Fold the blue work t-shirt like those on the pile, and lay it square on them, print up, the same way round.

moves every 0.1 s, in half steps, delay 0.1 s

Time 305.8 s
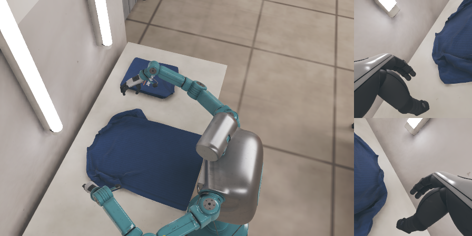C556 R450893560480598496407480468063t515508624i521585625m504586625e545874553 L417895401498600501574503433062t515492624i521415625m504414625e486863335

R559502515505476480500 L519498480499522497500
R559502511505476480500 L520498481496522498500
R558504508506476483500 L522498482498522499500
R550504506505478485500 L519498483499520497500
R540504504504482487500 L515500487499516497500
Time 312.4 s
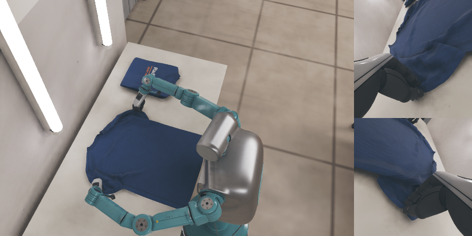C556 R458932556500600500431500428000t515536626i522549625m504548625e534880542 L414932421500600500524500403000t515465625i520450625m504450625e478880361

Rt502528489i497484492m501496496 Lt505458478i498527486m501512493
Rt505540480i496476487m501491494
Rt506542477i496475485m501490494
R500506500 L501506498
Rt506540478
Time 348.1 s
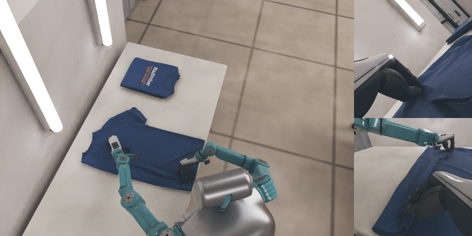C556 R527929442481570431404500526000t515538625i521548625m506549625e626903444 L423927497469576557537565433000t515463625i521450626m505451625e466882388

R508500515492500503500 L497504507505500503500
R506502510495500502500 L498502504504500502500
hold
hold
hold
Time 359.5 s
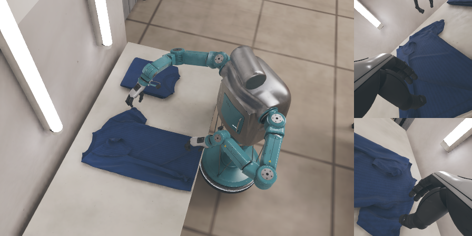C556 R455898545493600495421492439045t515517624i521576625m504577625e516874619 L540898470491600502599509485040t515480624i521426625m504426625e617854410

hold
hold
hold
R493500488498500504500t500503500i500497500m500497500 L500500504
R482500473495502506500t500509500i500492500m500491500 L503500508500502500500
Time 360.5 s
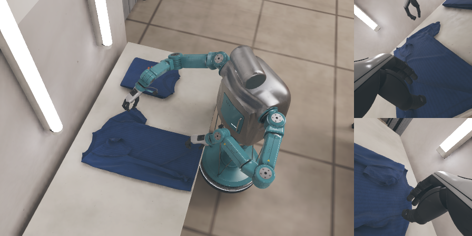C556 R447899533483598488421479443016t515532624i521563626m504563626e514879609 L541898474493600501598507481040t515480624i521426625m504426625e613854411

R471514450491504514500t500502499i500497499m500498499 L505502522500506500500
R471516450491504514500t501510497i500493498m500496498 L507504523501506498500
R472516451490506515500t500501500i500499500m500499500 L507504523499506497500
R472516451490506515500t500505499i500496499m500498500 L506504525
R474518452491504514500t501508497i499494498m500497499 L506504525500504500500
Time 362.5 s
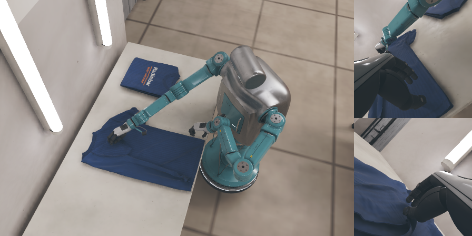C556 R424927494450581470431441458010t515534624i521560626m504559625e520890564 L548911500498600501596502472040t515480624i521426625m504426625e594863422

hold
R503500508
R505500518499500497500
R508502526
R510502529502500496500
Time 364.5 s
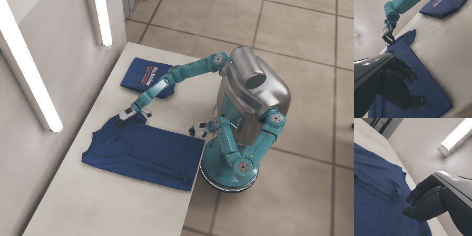C556 R435921520468592480421462452010t515534624i521560626m504559625e516888597 L548911500498600501596502472040t515480624i521426625m504426625e594863422

hold
hold
R500500500
R501498503t500498500i500502500m500503500 L501500503i500501500m500501500
R505486513502498496500t500492500i500508500m500509500 L501502503498500499500
R511476528506498492500t500487500i500513500m500514500 L501504503
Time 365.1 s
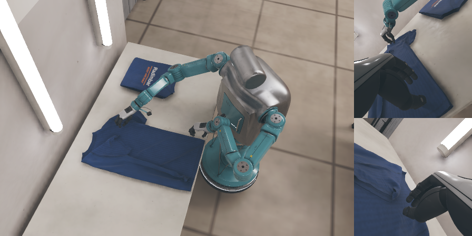C556 R435920521469593481421464451016t515532624i521562626m504562625e515887599 L548911501498600501596502472039t515480624i521426625m504426625e594863422

R515468543509498486500t500487500i500513500m500513500 L503506504
R519466553510498483500 L502508505
R521470557511496481500 L502512505
R523482558511496481500 L502514505
R521490559510496483500 L502514505
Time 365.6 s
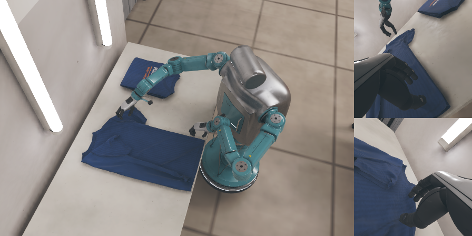C556 R441912535484598489418480446041t515519624i521575626m504575625e514880609 L549913502499600500596501472039t515480624i521427625m504427625e593865424

R521500559511496486500 L502516505
R521512557511496486500 L502520505
R521524557510496485500 L502520505
R517526548508498488500 L501518503
R513526537506498492500 L501516503
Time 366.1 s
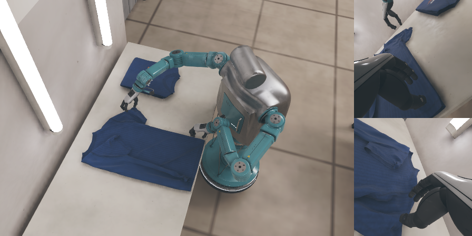C556 R447916550496600498418496443041t515519624i521575626m504575625e517877619 L549918503499600500596501472039t515480624i521427625m504427625e593869425

R507516519
L500502500
R500500500
hold
R500502500 L500502500
R500514500 L500512500
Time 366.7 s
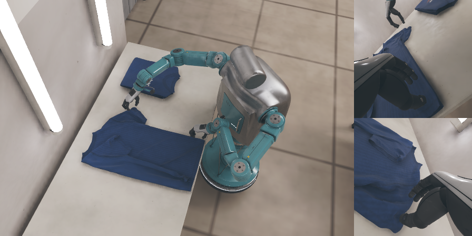C556 R448918553498600499419498442041t515519624i521575626m504575625e518877620 L549919503499600500596501472039t515480624i521427625m504427625e593870425

R500526500 L500524500
R500536500 L498532499
R500540500498500499500 L498536499e505514503
R502540501 L500534500500502500500e504514502
R502532501 L500528500e504514502
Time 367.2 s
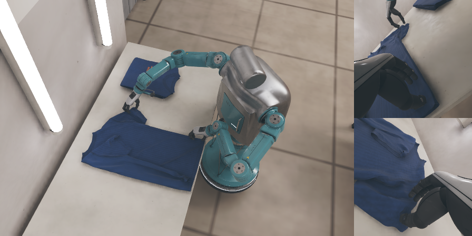C556 R448927553499600498419498442041t515519624i521575626m504575625e519880620 L549928503499600500596501471039t515480624i521427625m504427625e594874425

R500520500 L500516500
hold
hold
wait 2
R500502500 L500504500
R500508500 L500510500
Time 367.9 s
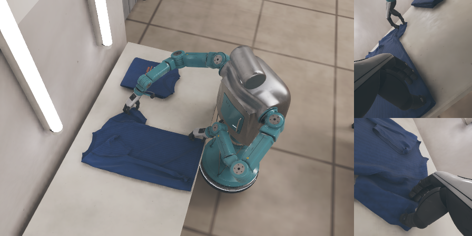C556 R448930553499600498419498442041t515519624i521575626m504575625e519881619 L549930503499600500596501471039t515480624i521427625m504427625e595875426

R500516500 L500514500
R501518498 L500516500
R501514498 L500514500
R500510500 L500510500
R500512500501500498500m500500501 Lt500499500
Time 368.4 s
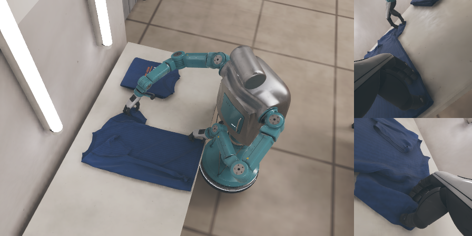C556 R448932553498600498418497442041t515519624i521575626m504575625e520882619 L549932503498600500596502471039t515480624i521427625m504427625e595877426

L500506500
Rm500501501
Li499500500
Ri500501500 Lm500499500
Rm500502501
Ri500502500 Lt501498500
R502510501t500505500i500495500m500496501 L498506499t501495500i500505500m500504500
R500510500 L496506500
Rt500505500i500495500m500495500 L494504499i501505500m500505500
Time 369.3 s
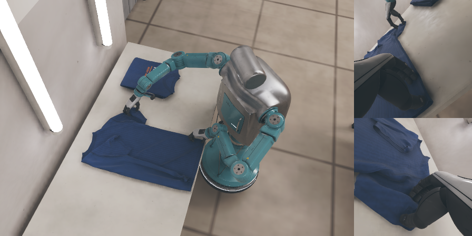C556 R448932553498600498418497442038t515520624i521573625m504573625e519882618 L549932503498600500596502471035t515479624i521428625m504428625e595877426

R500510500t500505500i500495500m500495500 L494504499t500496500i501505500m500504500
Ri500495500m500495500 L494506499t500496500i500505500m500504500
R499510502t500504500i500495500m500496500 L495506502t500496500i500505500m500504500
R499510502t500505500i500494500m500496500 L495504502t500496500i500506500m500504500
R500510500t500505500i500494500m500496501 L496506500t501496500i500506500m500504500
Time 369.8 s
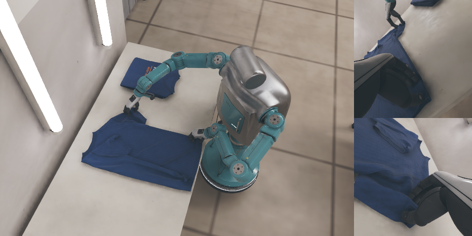C556 R447932552498600498419497442025t515526624i521566626m504566625e519882618 L547932504498600500596502471024t514474624i521435626m504435625e594877427

R500510500t500505500i500494500m500496501 L494506499t501496500i500506500m500504500
R500510500t500505500i500494500m500496501 L495506502t500495500i500506500m500504500
R500510500t500505500i500494500m500495500 L495506502i500506499m500504500
R499510502t500505500i500493500m500495500 L495506502t500495500i500506499m500504500
R499510502t500505500i500493499m500495500 L496506500t501495500i500506500m500504501
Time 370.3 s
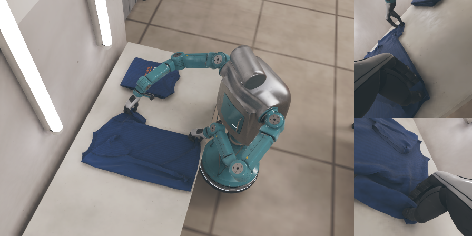C556 R447932552498600498418497442010t515533625i521557626m504559625e519882617 L546932504498600500596502471011t514469624i521444625m504441625e593877427

R500510500t500506500i500493499m500496500 L496506500t501495500m500504500
R500510500t500506500i500493499m500496501 L496506500t501494500i500506499m500505500
Rt500507500m500496501 Lt501493500i500507499m500505500
Rt500503499i500494498m500495500 Lt501498499m500505500
Rt501512497i499493498m500497499 L498506499m500506500
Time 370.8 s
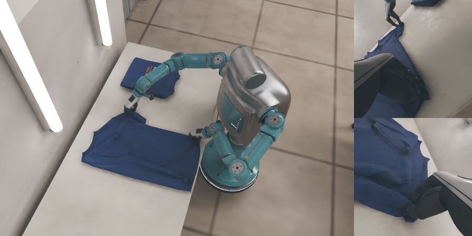C556 R446932552498600498419497442002t515535626i522552626m504553626e519882617 L545932504498600500596502471004t514467626i522449626m504447626e593877428

Rt503527489i498484493m501493496 Lt501496498i499502499m500504499
Rt505540481i496476488m501489494 Lt502479494i498510496m500504497
Rt506543477i498472485m501488493 Lt504465486i497518491m501508494
R501508503 Lt506456478i497524486m501511492
hold
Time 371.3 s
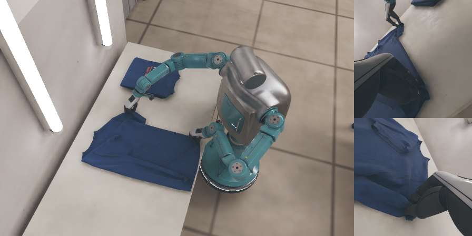C556 R446932552498600498419498442000t515537626i521551626m506551625e519882617 L545932504498600500596502471000t514466625i521452625m505451624e593877428

Lm500511494
hold
Lt506459479
hold
Lm497510494
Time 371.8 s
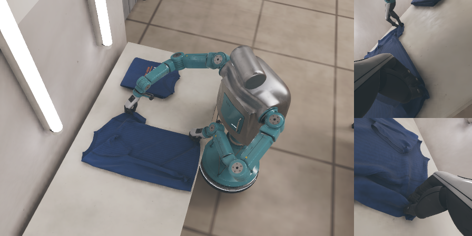C556 R446932552498600498418498442000t515537625i521551626m507551625e519882617 L545932504498600500596502471000t515465625i521451625m508451625e593877428

R502502501 L500502500
R502494501500500500500 L500498500503498499500
R500484500 L498494499505498498500
R498472499499500502500 L499488497506500496500
R496468498498500504500 L499486497506500496500
R497470501497500505500 L499486497506498496500
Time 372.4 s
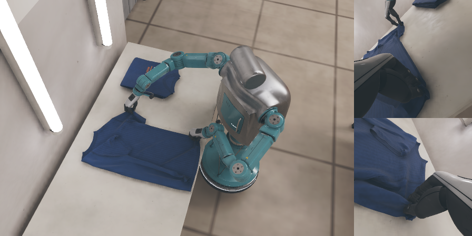C556 R446927552497600498418496442000t515537625i521551626m507551625e518881618 L545930504501600504596501472000t515465625i521450625m508451625e594875426

R496470498497500505500 L499488497506500496500
R496470494496500505500 L498488495508500497500
R494470488496500505500 L498488495508500497500
R493470488495502506500 L498490495508500497500
R492472485495502506500 L498490495508500497500
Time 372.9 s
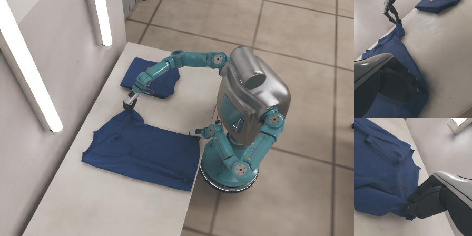C556 R444919550492599494419490443000t515537625i521551626m507551625e518879619 L545927503504599511596500472000t515465625i521450625m508451625e596873424

R492474485497502505500 L496490494510500498500
R493476483497502505500 L497492492510500498500
R493476483496500505500 L499494493511500496500
R491478482496500505500 L498492495511500496500
R490480480497502505500 L499492493511500496500
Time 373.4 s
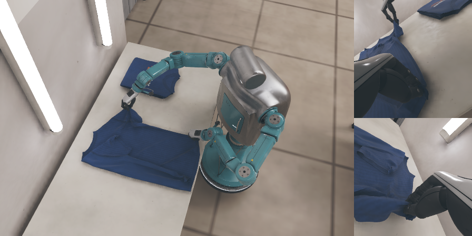C556 R442912545487599491419484444000t515537625i521551626m507551625e516878616 L544924502506598520596500472000t515465625i521450625m508451625e600872421

R491480478498502504500 L499494493511500496500
R491480478498502504500 L499494493511500496500
R489484481498502504500 L498494495510500498500
R493488483498500504500 L497496496507500499500
R496494489
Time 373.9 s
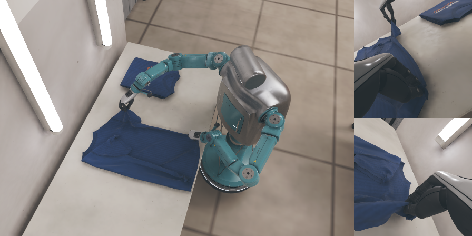C556 R439907540484598489418481446000t515537625i521551626m507551625e514878612 L544922501508595529596500472000t515465625i521450625m508451625e603871418

L499500497503500499500
L500500500
R500500500
hold
hold
hold
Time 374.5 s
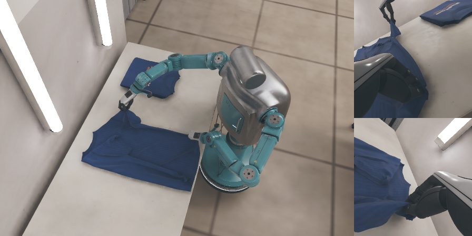C556 R439907539483598489419480446000t515537625i521551626m507551625e514878611 L544922501509595530596500472000t515465625i521450625m508451625e604871418

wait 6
B501501500
B508508500
B519518500
R498502495500500500500 B529528500
B534533500
B533533500
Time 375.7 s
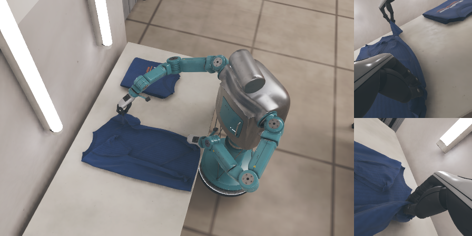C556 R436907527483598489419480446000t515537625i521551626m507551625e510878596 L540922488509595530596500472000t515465625i521450625m508451625e599871403

B528527500
B518517499
hold
hold
hold
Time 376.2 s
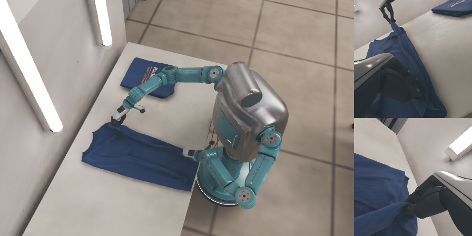C556 R431907513483598489418480446000t515537625i521551626m507551625e506878585 L536923474509595530596500472000t515465625i521450625m508451625e596871392

hold
hold
hold
hold
hold
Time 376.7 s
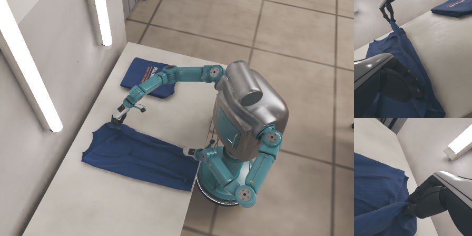C556 R432907514483598489418480446000t515537625i521551626m507551625e507878586 L536922475509595530596500472000t515465625i521450625m508451624e596871392

hold
hold
hold
R497502492499500502500 L500502500503500499500
R494504484498500504500 L501502498507500499500
R492508476496502505500 L500504496511500496500
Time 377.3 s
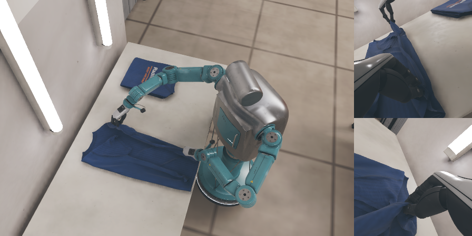C556 R431908512482598488419479446000t515537625i521551626m507551625e506879584 L536923475509594532596500472000t515465625i521450625m508451624e596871392

R490512471495502506500 L500504496512500497500
R489514468496502509500 L502506496513500495500
R488514470496502509500 L502506496513500495500
R490516471494502508500 L502508496513500495500
R489518472494502508500 L501508494513500495500
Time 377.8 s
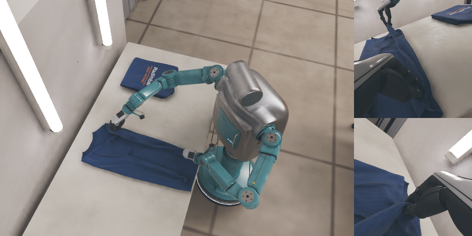C556 R428911503475596484419471449000t515537625i521551626m507551625e506883578 L537924474513589543596500471000t515465625i521450625m508451624e600872390

R489520472497502507500 L503506495515500496500
R491522473497500505500 L502506496515500496500
R490524475497500505500 L502508496515500496500
R489524477497502507500 L501508494515500496500
R492526476497502507500 L501508494516500494500
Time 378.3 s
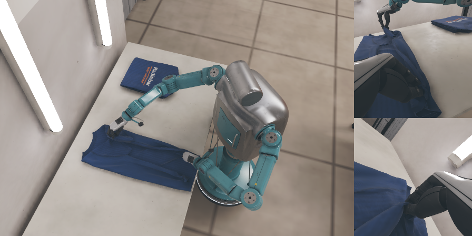C556 R425916497470594482421465450000t515537625i521551626m507552625e507886573 L537925474516583554596500471000t515465625i521450625m508451624e603873389

R492526476496502505500 L503510495516500494500
R491526478497502505500 L503510495516500494500
R492526480497504505500 L502510492518498495500
R493522483 L501508494515498496500
R495516487 L500506496511500496500
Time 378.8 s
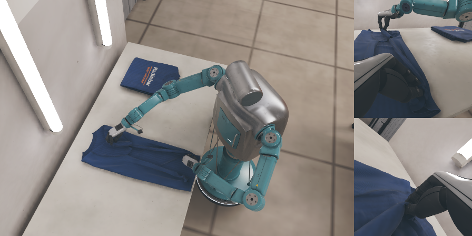C556 R422924491466592480421460453000t515537625i521551626m507552625e508890564 L538928472519571567596500472000t515465625i521450625m508451624e607877389

R497508492499500502500 L501504498505500498500
R499504497
hold
hold
hold
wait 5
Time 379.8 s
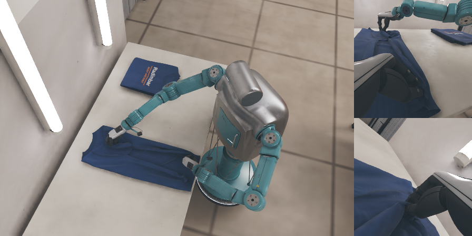C556 R422925490465591479421459453000t515537625i521551626m507552625e508891563 L538928472520570569596500472000t515465625i521450625m508451624e607878390

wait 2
R502500496 L499500497
R503502493501500498500 L499500493501502498500
R506502487 L500502491
R507502486501500498500 L500502491
R507502486502500496500 L499502488
R504502487 L499500488
